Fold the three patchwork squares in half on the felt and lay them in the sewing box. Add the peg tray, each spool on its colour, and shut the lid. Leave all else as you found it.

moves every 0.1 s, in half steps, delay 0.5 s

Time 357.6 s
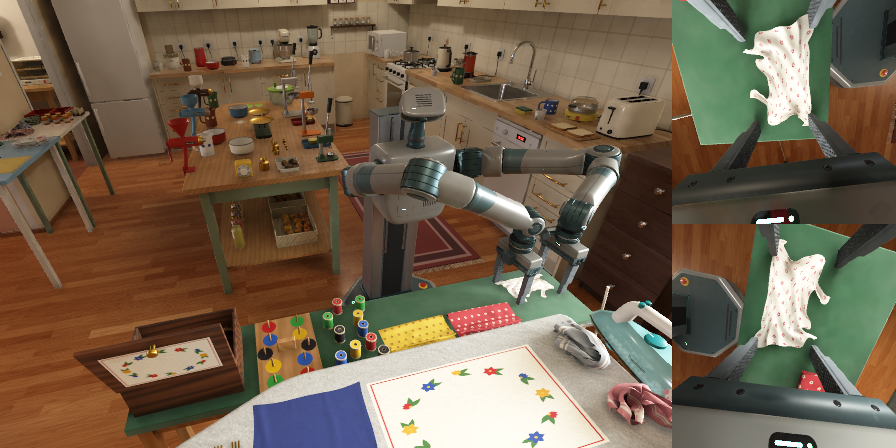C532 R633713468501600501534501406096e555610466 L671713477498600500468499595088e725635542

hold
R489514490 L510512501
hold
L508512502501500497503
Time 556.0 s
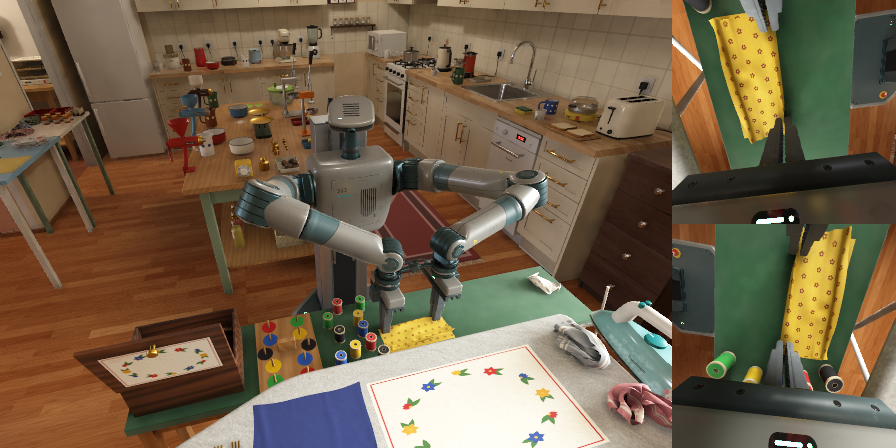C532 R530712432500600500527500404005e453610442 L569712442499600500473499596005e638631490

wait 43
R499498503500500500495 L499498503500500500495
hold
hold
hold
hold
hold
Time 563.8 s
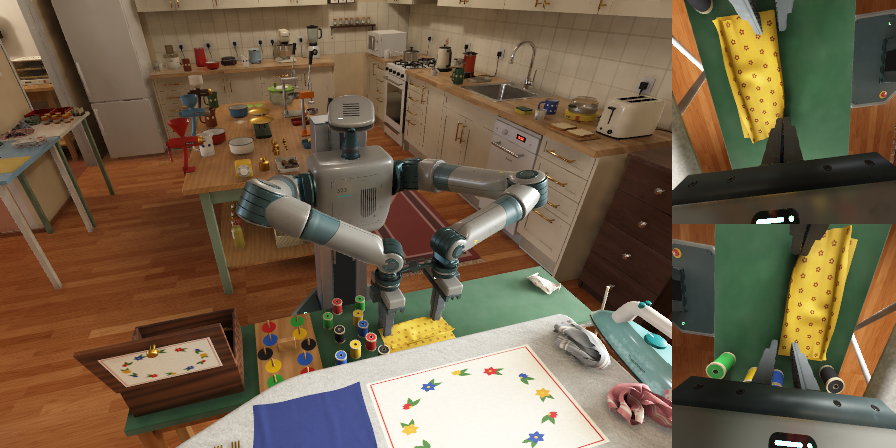C532 R531713432500600500527500404024e453610442 L569712442499600501473499596002e638631490

hold
hold
R500500500500500500496
hold
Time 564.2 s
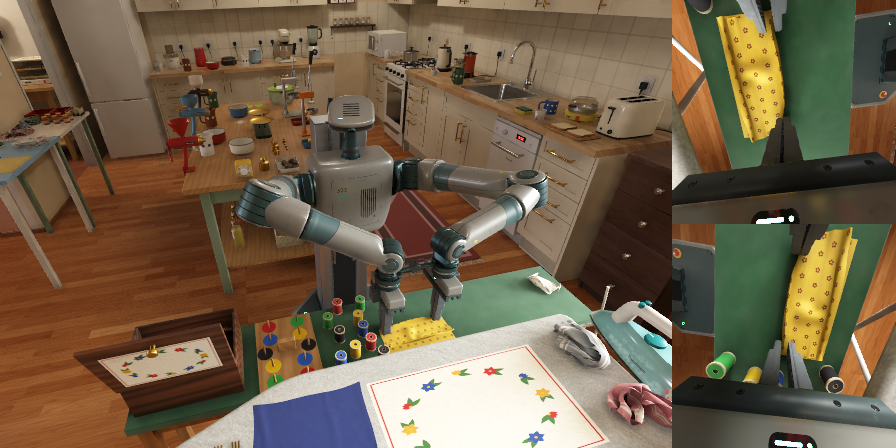C532 R530713432500600500527500404012e453610442 L569712442499600501473499596002e638631490

R500498500500500500497
R499498503
hold
hold
hold
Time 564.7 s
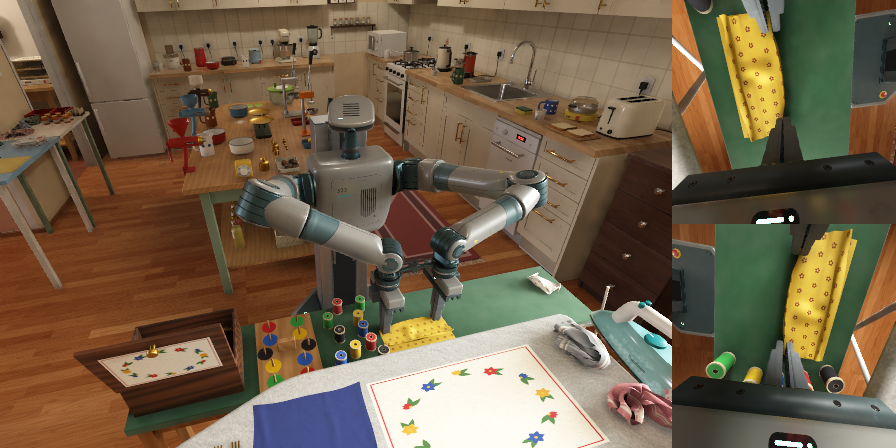C532 R530713432501600500527500404006e453610442 L569712442499600501473499596002e638631490

R498498501
hold
R498496501
hold
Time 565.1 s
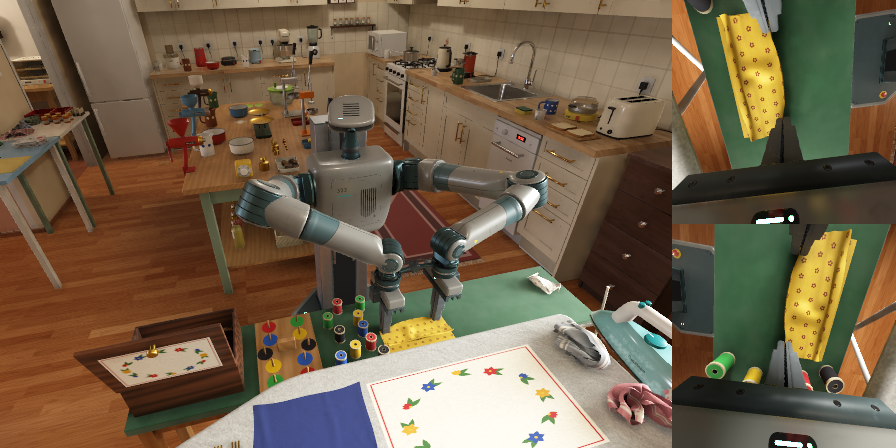C532 R531713432500600500527500404002e453610442 L569712442499600501473499596002e638631490

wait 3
R500492500 L498494501
R502484499 L500486500
R502474496498502501500 L500476496
R502466496 L500466493500502500500e493480500
R503458493 L502460492
R502454492500502500500 L502456489
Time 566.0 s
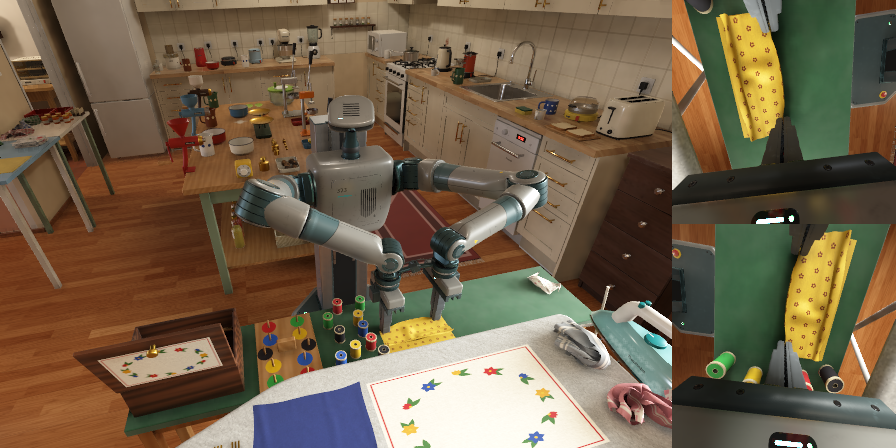C532 R530712432500600500527500404002e453610442 L569712442499600501473499596002e638631490

R502450489 L502452489
R504448488 L503450486
R505444485 L505444482
R504442483 L504440481
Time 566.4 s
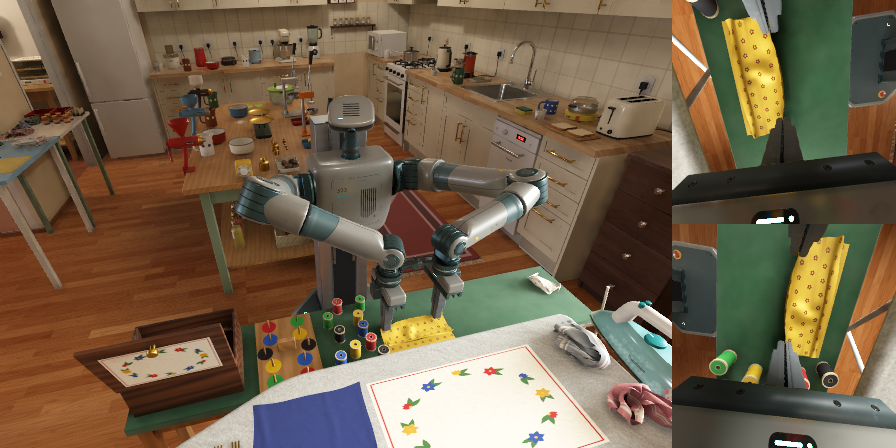C532 R531708431500600499526499403002e453608443 L569708441499600501474499597002e637630490

R504438483e505478511 L504436483
R501436487 L502436489499500498500
R497432495 L497432495
R490428499 L490428499e483462504
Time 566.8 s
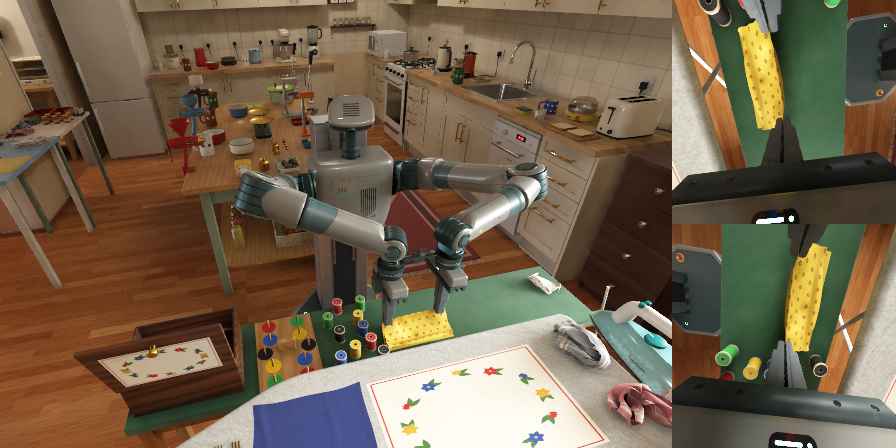C532 R532701429500600500525500403002e452605444 L570701438499600501474499597002e637626491

R481426503 L481426503e477460501
R471424507 L472424504e473460498
R464426506 L464426506e468462494
R459430507 L459428507e465464494
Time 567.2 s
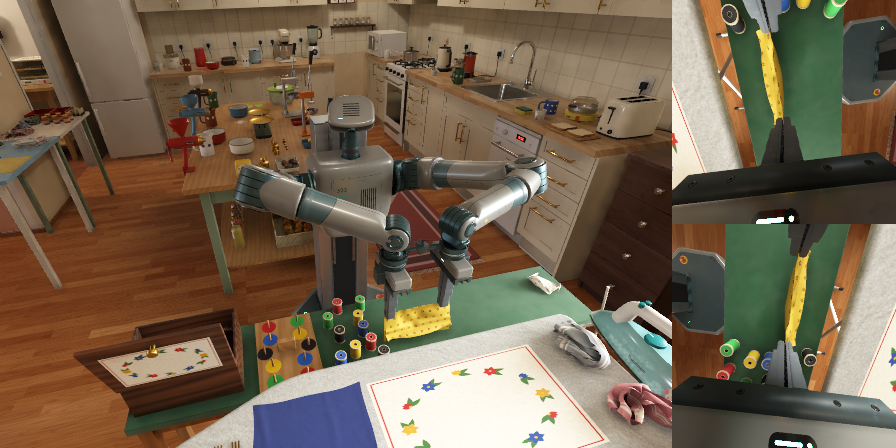C532 R532691426500600500525500403002e452602446 L570691436499600500474499597002e635621491

R451434505 L451432505e458464489
R443436503 L446436504e453466485
R433436502 L432438501e443466482
R425438501 L425438501e435466480
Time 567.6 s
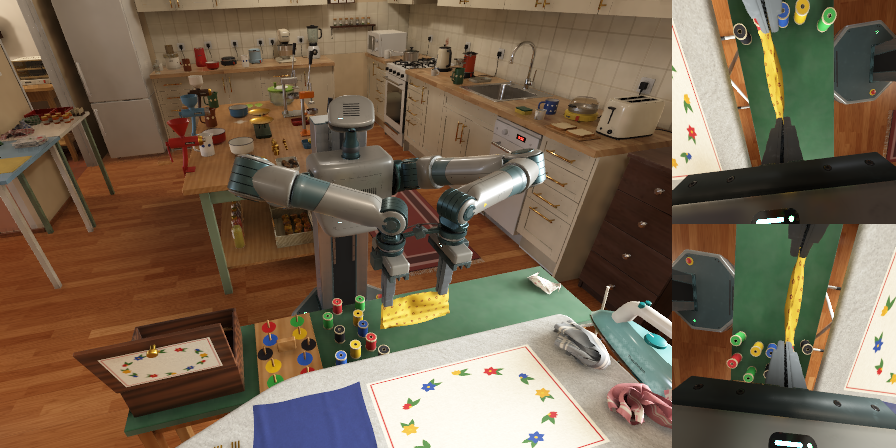C532 R529679426500600500525499403002e449597449 L567679436500600500474500597002e632615492

R420444501 L419444499e429468478
R425450501 L423448499
R439460501 L438460499
R453470501 L455470500
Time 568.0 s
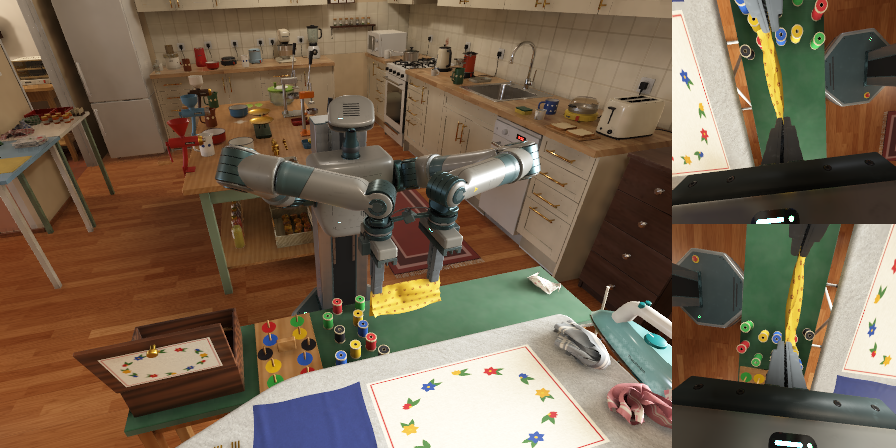C532 R521668427500600500525499403002e441592453 L560668436500600500474500597002e626608490

L475482502
R489492502
R497496502
hold
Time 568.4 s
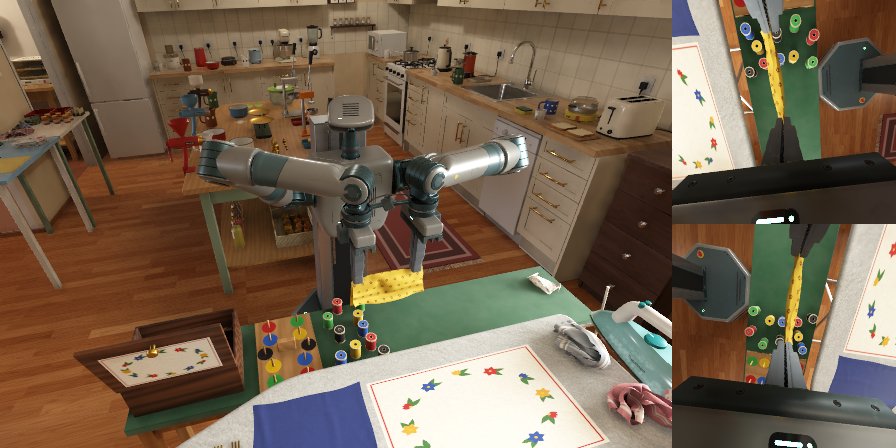C532 R509659426501600499525499403002e430590457 L547659436500600500474500597002e615602487

hold
hold
hold
R502498503 L502500503
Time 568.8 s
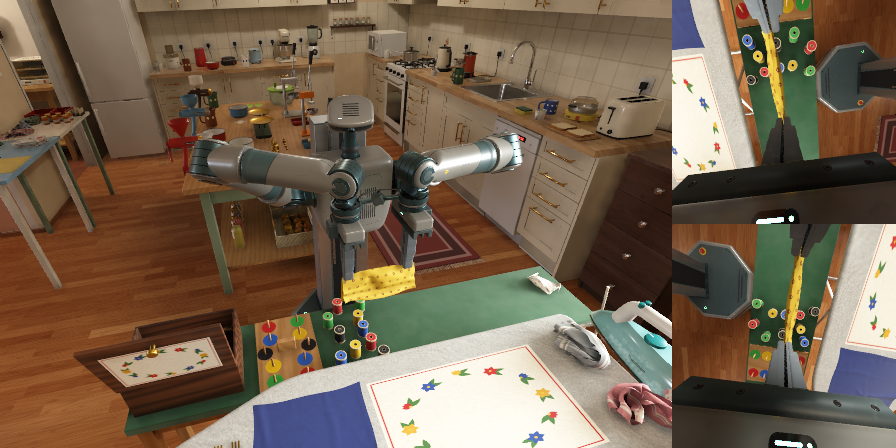C532 R504657426500600500525500403002e425590459 L542656435500600500474500597002e610600486

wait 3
L501498502
hold
hold
B500498500
B500492500
B500484500
B500475500
B500466500
